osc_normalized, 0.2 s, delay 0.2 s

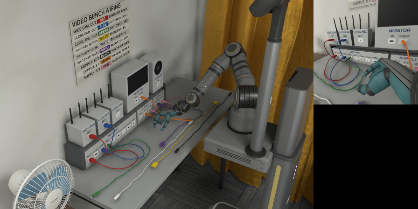R 429 163 100, 0 73 -68, 100 0 0, 16, tips 12 20 104, 13 59 105, 6 37 62. Base. Camera -390 1476 1174, 46 -72 -52, -85 -53 0

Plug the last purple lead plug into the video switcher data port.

[-0.039, -0.072, -0.080, -0.051, -0.003, 0.007, 0.62, 0.000, 0.000, 0.000, 0.000, 0.000, 0.000, 0.000, 0.000, 0.000, 0.000, 0.000, 0.000]
